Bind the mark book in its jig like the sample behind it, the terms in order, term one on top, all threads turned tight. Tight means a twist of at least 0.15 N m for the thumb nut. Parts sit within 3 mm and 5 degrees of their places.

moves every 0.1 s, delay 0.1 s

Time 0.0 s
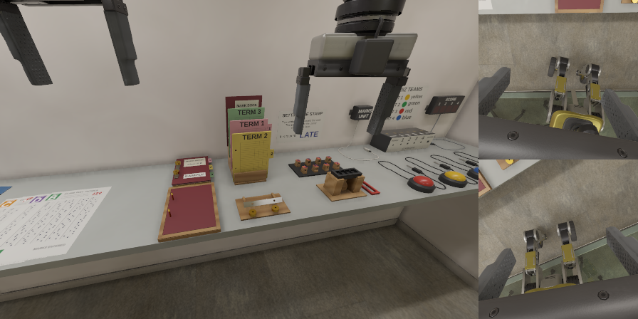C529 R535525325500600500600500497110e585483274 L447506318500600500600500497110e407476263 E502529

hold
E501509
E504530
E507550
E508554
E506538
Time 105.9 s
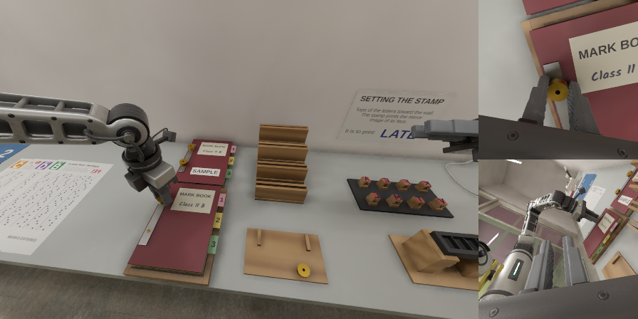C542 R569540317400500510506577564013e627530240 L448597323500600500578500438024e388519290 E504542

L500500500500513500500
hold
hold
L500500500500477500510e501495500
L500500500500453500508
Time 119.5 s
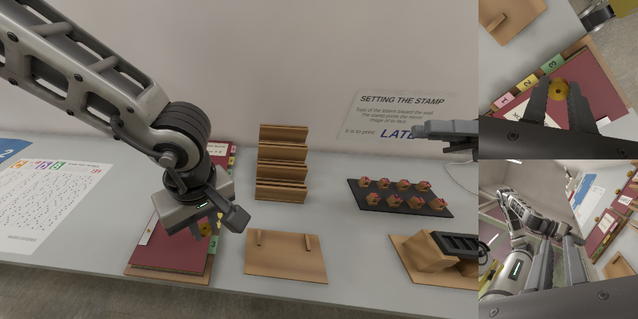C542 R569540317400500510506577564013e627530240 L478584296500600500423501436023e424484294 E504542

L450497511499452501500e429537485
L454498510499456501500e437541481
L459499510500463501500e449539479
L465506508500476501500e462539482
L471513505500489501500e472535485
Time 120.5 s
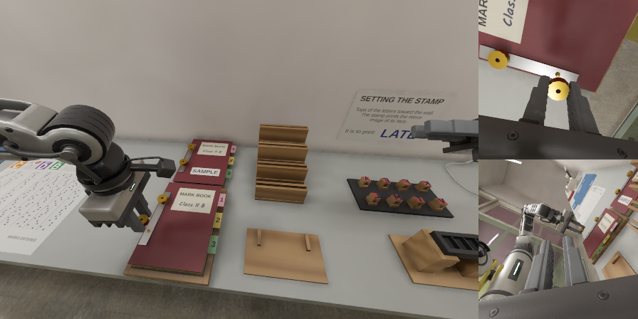C542 R569540317400500510506577564013e627530240 L446588303500600500498500400023e381513279 E504542

hold
L500504500
L499509500e499509502
L499513500e498515503
L499514500e499515503
L500512500e498512502
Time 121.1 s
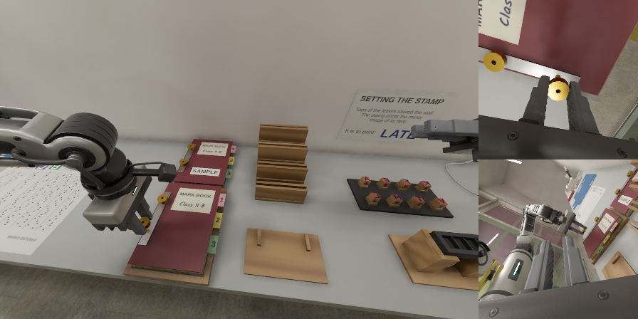C542 R569540317400500510506577564013e627530240 L446592303500600500498500400023e381516280 E504542

L500508500e499509501
L500505500e500505501
L500503500
hold
hold
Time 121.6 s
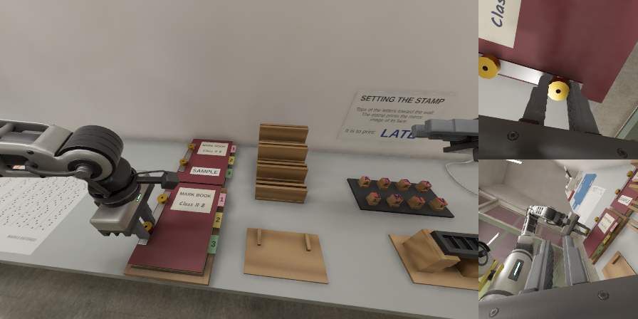C542 R569539317400500510506577564013e627530240 L446596303500600500498500400023e380520280 E504542

hold
L500501500
L500502500500504500500
L500502500500524500500
L500502500500546500500
L500502500500557500500e501499501
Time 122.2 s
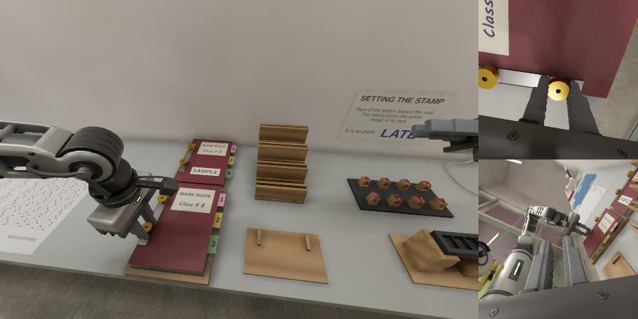C542 R569539317400500510506577564013e627530240 L446596303500600500474500403023e380520280 E504542

L500502500500559500500
L500502500500559500500
L500502500500559500500e501499501
L499502500500560500500
L499502500500560500500
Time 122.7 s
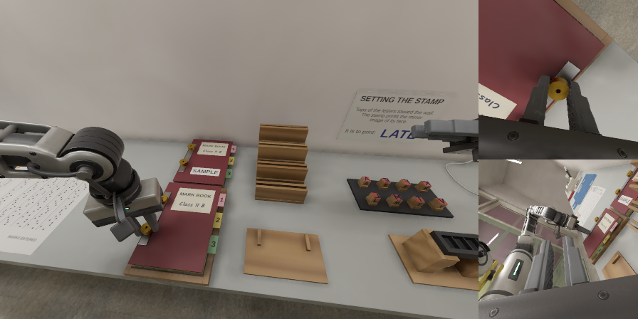C542 R569540317400500510506577564013e627530240 L446597303500600500400500491023e380520281 E504542

L499502500500559500500e500498500
L499502500500559500500
L499502500501559500500
L499502501500559500500e501499501
L499502501500559500500
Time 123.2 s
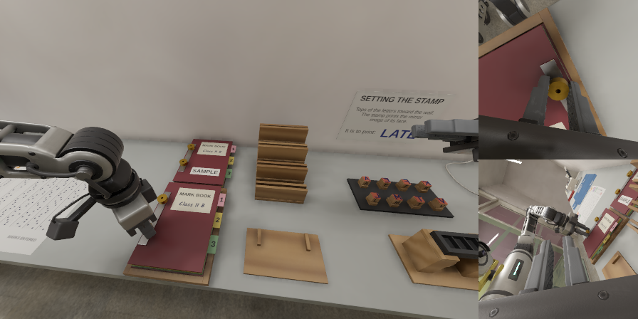C542 R569539317400500510506577564013e627530240 L446597303500600500438500578023e380520280 E504542

L499502501500560500500e499507500
L499502501500560500500
L499502501500559500500
L499502501500559500500e500499500
L499502501501559500500
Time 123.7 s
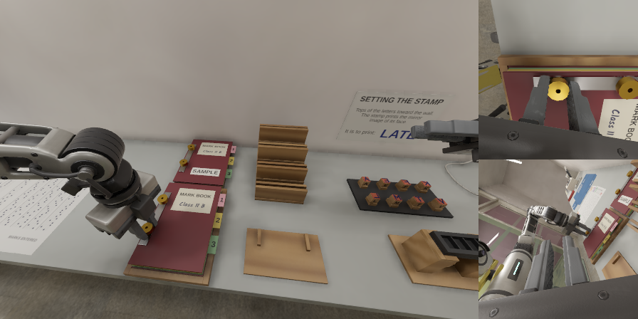C542 R569540317400500510506577564013e627530240 L446597303500600500542500591023e380522281 E504542

L500502501501559500500
L500502501500559500500e502498502
L500502501500559500500
L500502501500559500500
L500502501500559500500e501499501
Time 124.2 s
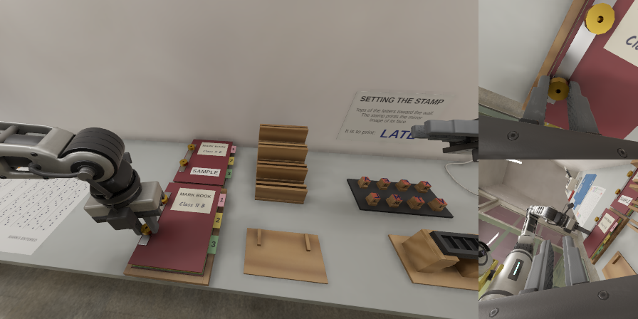C542 R569540317400500510506577564013e627530240 L446597303500600500600500503023e380521281 E504542

L500502501500560500500
L500502501500560500500
L500502500500555500500e501498501
L500502500500534500500
L500502501500513500500
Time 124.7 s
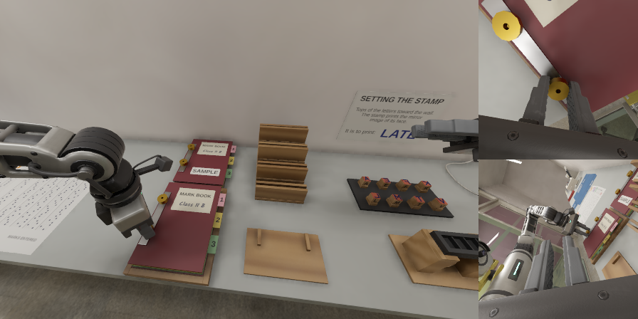C542 R569539317400500510506577564013e627530240 L446597303500600500554500416023e381520281 E504542

hold
hold
L500500500
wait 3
L500501500500475500510
L500502500500451500500
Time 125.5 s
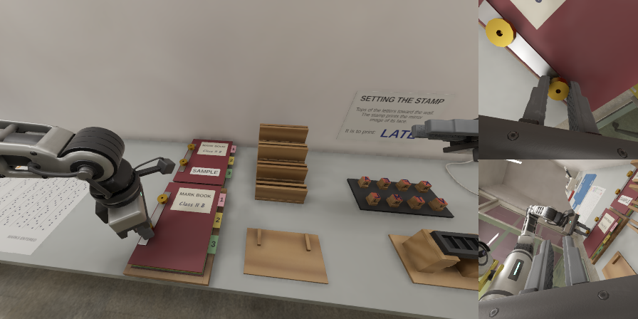C542 R569539317400500510506577564013e627530240 L446597303500600500549500413023e381520281 E504542

L500501500500442500500e500501500
L500500501500442500500
L500499500500442500500
L500500500500441500500e500500500
L500500500500441500500
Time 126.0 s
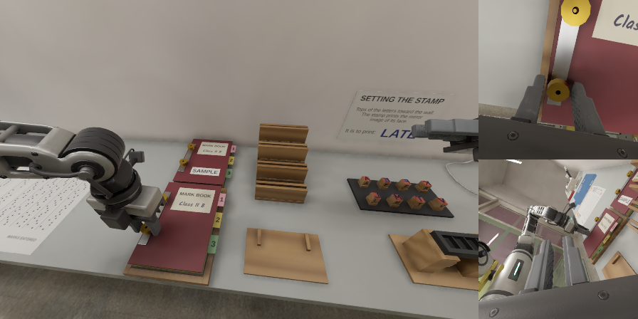C542 R569539317400500510506577564013e627530240 L446597303500600500600500507033e380521281 E504542

L500500500500441500500
L500500500500441500500e500500500
L500500500500441500500
L500499500500442500500
L500500500500442500500e500500500
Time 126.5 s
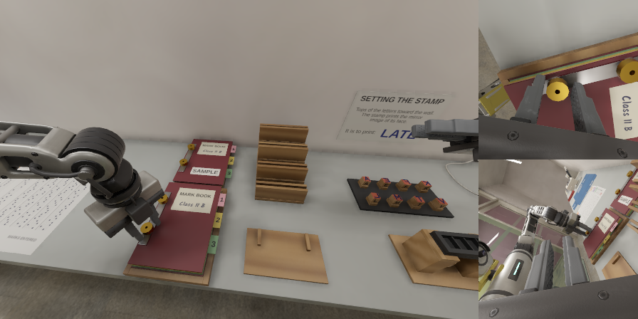C542 R569539317400500510506577564013e627530240 L446597303500600500547500588033e380521281 E504542

L500500500500441500500
L500499500500441500500
L500500500500441500500e500500500
L500500500500441500500
L500499500500442500500
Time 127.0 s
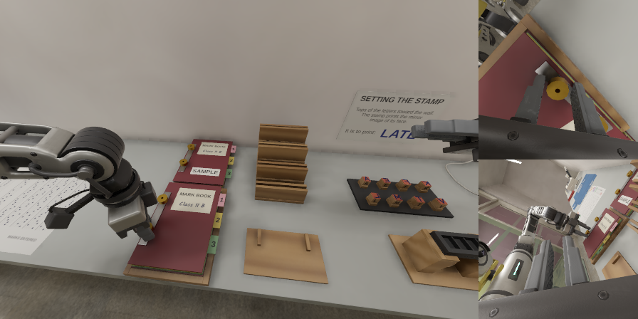C542 R569540317400500510506577564013e627530240 L446597303500600500442500582033e380522281 E504542

L500500500500442500500e499500499
L500500500500441500500
L500499500500441500500
L500500499500441500500e500500500
L500500500500441500500
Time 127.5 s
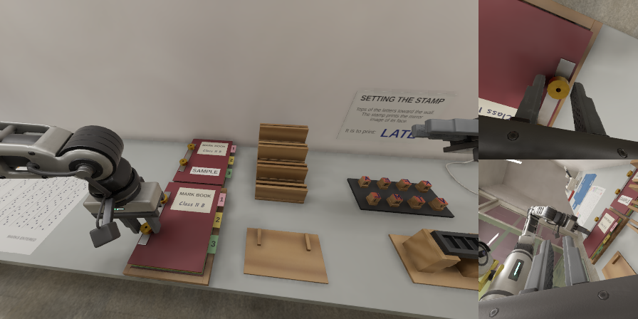C542 R569539317400500510506577564013e627530240 L446596303500600500401500485033e380522280 E504542

L500499500500442500500
L500500500500442500500e500500500
L500500500500441500500
L500500500499445500500
L500500500499466500500
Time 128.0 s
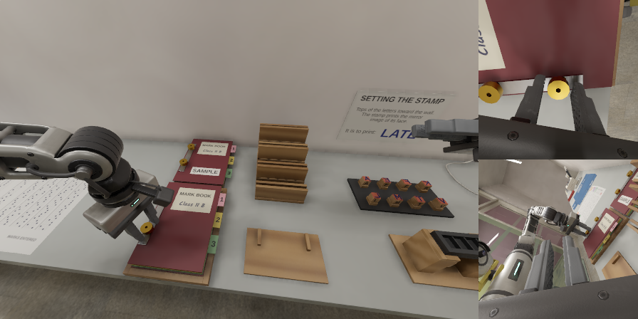C542 R569539317400500510506577564013e627530240 L446596303500600500479501402033e380523280 E504542

L500500500500488500500
hold
hold
L500500500500525500468e500496500
L500500500500549500500
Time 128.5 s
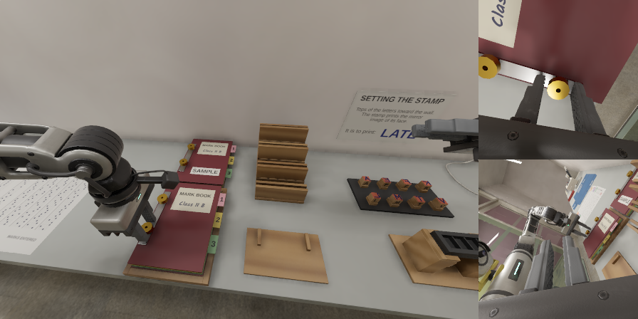C542 R569539317400500510506577564013e627530240 L446596303500600500494500400031e380522280 E504542

L500500500500558500500
L500500500500559500500e501498501
L500500500500559500500
L500500500500559500500
L500500500500558500500e500499500
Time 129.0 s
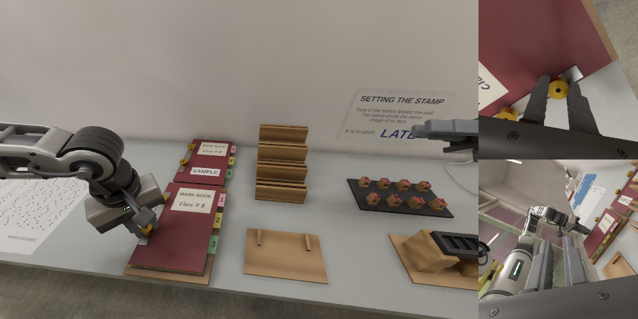C542 R569540317400500510506577564013e627530240 L446596303500600500414500449023e380522280 E504542

L500500500500558500500
L500500500500559500500
L500500500500559500500e501498501
L500500500500559500500
L500500500500559500500
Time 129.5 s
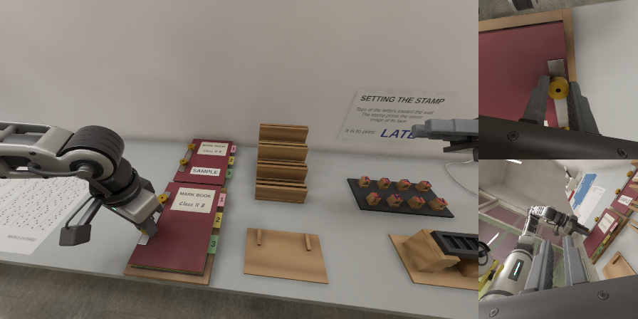C542 R569539317400500510506577564013e627530240 L446596303500600500416500554023e380522281 E504542

L499500500500559500500e501498500
L499500500500558500500
L499500500500558500500
L499500500500559500500e501498500
L499500500500559500500
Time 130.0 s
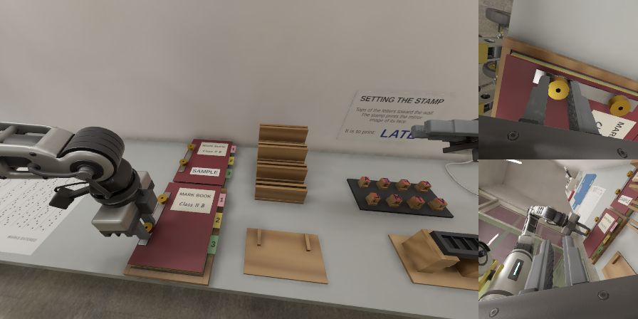C542 R569540317400500510506577564013e627530240 L446596303500600500510500599023e380522280 E504542

L499500500500559500500
L499500500500559500500e500498499
L499500500500558500500
L499500501500558500500
L500500501500559500500e501499501
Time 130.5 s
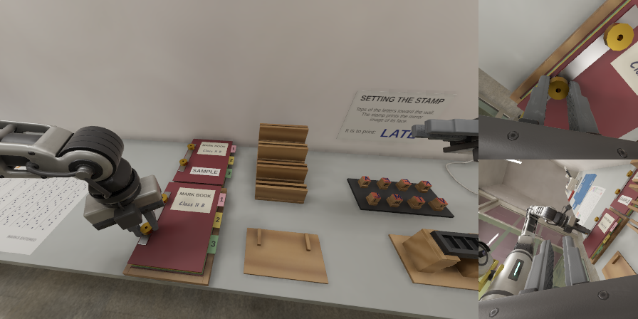C542 R569539317400500510506577564013e627530240 L446596303500600500594500535023e380520280 E504542

L500500501500559500500
L500500501500559500500
L500500501500559500500e500498500
L500500501500554500500
L500500501500534500500
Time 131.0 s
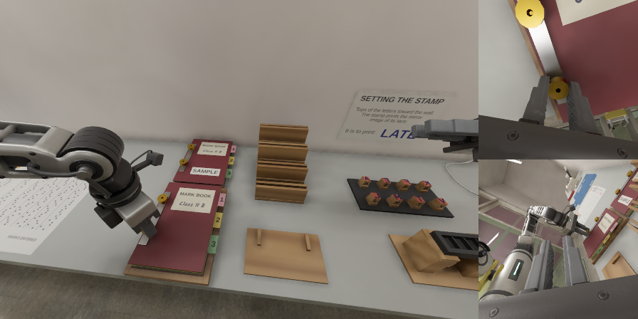C542 R569539317400500510506577564013e627530240 L446596303500600500566500425023e380520281 E504542

hold
L500500501500502500500
hold
L500500501500496500510
L500500501500475500500
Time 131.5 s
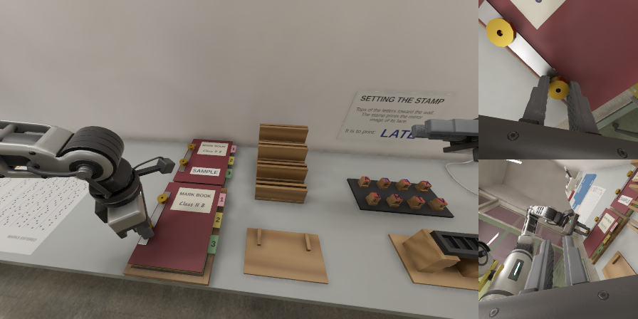C542 R569539317400500510506577564013e627530240 L446596303500600500549500413023e380520281 E504542

L500501500500453500500e501498501
L500500499500443500500
L500500499500441500500
L500500500500441500500e500501500
L500500500500442500500
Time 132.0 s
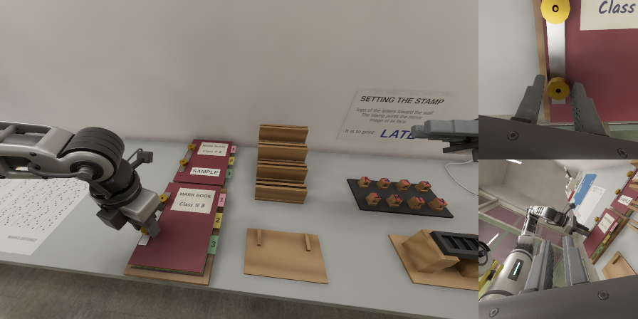C542 R569540317400500510506577564013e627530240 L446597303500600500597500475033e380521281 E504542

L500500500500442500500
L500500500500441500500e501500501
L500500500500441500500
L500500500500441499500
L500500500500441499500e499499498
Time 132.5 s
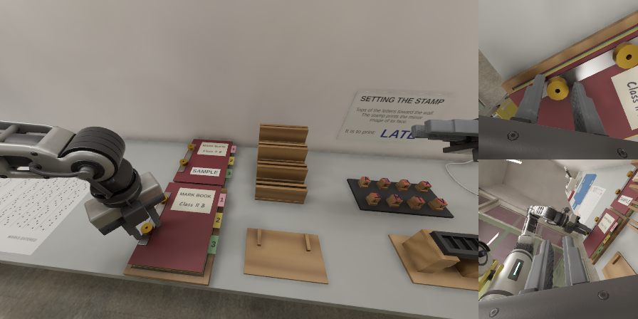C542 R569540317400500510506577564013e627530240 L446597303500600500566500575033e380521281 E504542

L500500500500441500500
L500500500500442500500
L500500500500442500500
L500500500500441500500e501500501
L500500500500441500500
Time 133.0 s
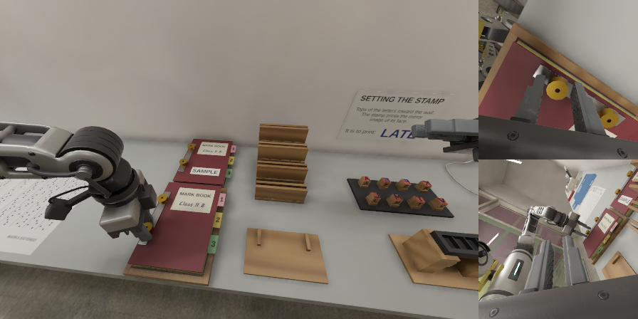C542 R569539317400500510506577564013e627530240 L446596303500600500452500588033e380522280 E504542

L500500500500441500500
L500500500500441500500e500500500
L500500500500442500500
L500500500500442500500
L500500500500441500500e501500501
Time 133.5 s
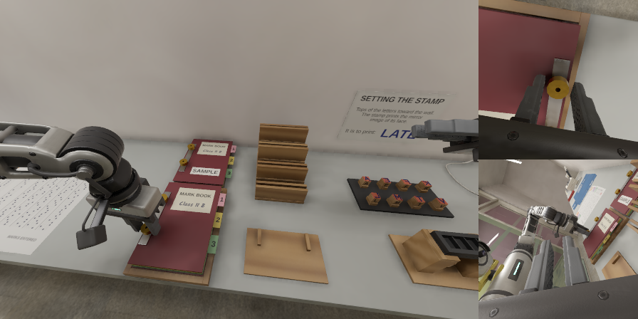C542 R569539317400500510506577564013e627530240 L446596303500600500400500507033e380522280 E504542

L500500500500441500500
L500500500500442500500
L500500500500442500500e500500500
L500500500500441500500
L500500500500445500500
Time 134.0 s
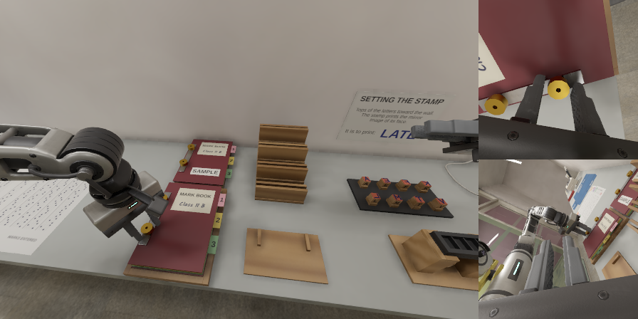C542 R569540317400500510506577564013e627530240 L446597303500600500449500414033e380523280 E504542

L500500500500466500500
L500500500500488500500
hold
hold
L500500500500525500468e502496501
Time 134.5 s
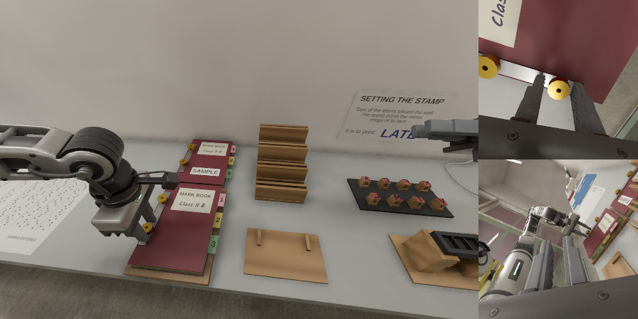C542 R569539317400500510506577564013e627530240 L446597303500600500499500400033e380523280 E504542

L500500500500549500500
L500500500500558500500
L500500500500559500500e502498501
L500500500500559500500
L500500500500558500500
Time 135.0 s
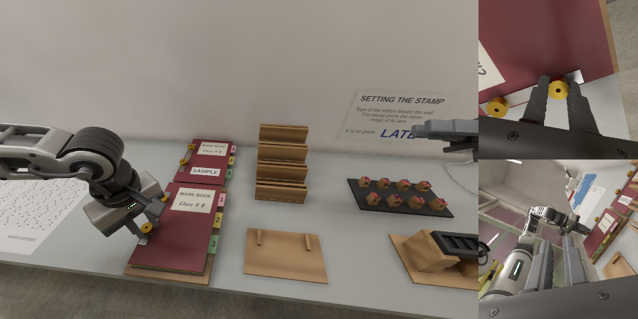C542 R569539317400500510506577564013e627530240 L446597303500600500420500440023e380522280 E504542

L500500499500558500500
L500500499500559500500e502497501
L500500499500559500500
L500500499500559500500
L500500499500559500500
